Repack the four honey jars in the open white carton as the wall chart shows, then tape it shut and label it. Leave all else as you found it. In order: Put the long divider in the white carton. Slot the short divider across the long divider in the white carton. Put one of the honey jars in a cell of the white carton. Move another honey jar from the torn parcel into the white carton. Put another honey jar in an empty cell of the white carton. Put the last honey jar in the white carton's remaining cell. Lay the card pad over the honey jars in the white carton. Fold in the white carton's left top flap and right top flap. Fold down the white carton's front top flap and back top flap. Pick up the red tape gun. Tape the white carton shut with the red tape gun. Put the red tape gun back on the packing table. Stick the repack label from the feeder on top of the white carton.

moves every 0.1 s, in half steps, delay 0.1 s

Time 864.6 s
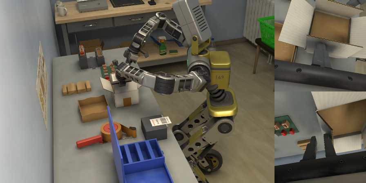C532 R468738696454588489525500403019e526685766 L462740660485577562597500524000e519692573

R515532447 L491542536
R514538453499500498500 L495538519
R511540459 L500530507
R508536465 L501518502
R507528475e490504478
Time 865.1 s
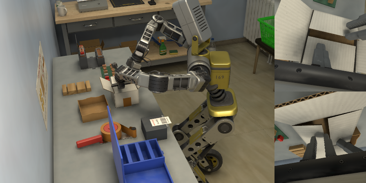C532 R472746682454588489524500403020e521686755 L460749668484577562597500524000e513694578

R504520484e494500482
R502512492
hold
hold
hold
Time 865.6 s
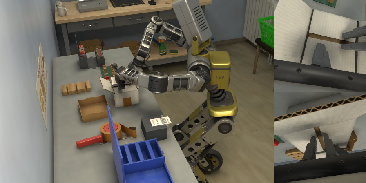C532 R473750678454588489524500403019e519686751 L460750668484577562597500524000e513694578

L502486499
L496468498
L476450495
L455446489e494486517
L435450487
